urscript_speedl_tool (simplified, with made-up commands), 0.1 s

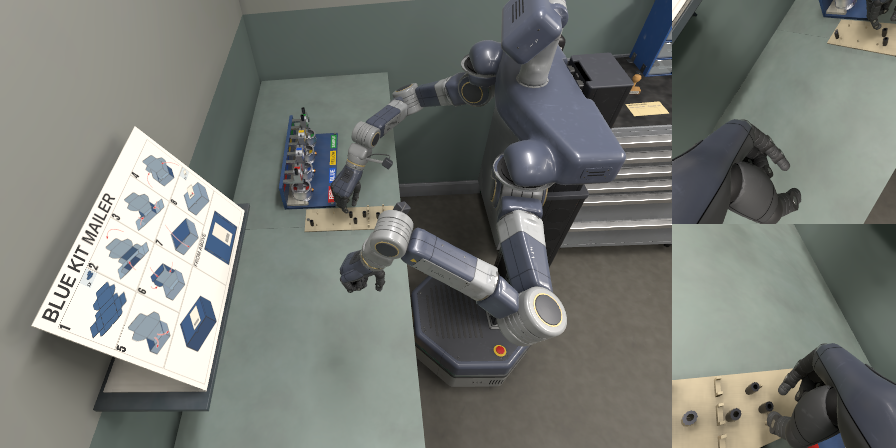R -48 1019 916, 0 100 0, -66 0 -76, 11, tips 15 28 124, 15 65 125, 7 44 74, -10 41 66, -22 39 59. L 2 833 508, 24 96 -11, 87 -26 -42, 12, tips 15 -27 124, 15 -65 125, 7 -43 74, -10 -40 66, -22 -39 60. Base. Camera 1074, -7 77 64, 100 9 0

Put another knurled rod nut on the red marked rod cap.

right: speedl(in_tool([0.001, 0.001, 0.039, 0.00, 0.00, 0.00]), a=5)
right: rq_move(225)
right: set_thumb([0.000, 0.000, 0.000])
right: set_index([0.000, 0.000, 0.000])
right: set_middle([0.000, 0.000, 0.000])
right: set_ring([0.000, 0.000, 0.000])
right: set_little([0.000, 0.000, 0.000])
left: speedl(in_tool([0.000, 0.000, 0.000, 0.00, 0.00, 0.00]), a=5)
left: rq_move(224)
left: set_thumb([0.000, 0.000, 0.000])
left: set_index([0.000, 0.000, 0.000])
left: set_middle([0.000, 0.000, 0.000])
left: set_ring([0.000, 0.000, 0.000])
left: set_little([0.000, 0.000, 0.000])
set_base([0.000, 0.000, 0.00])
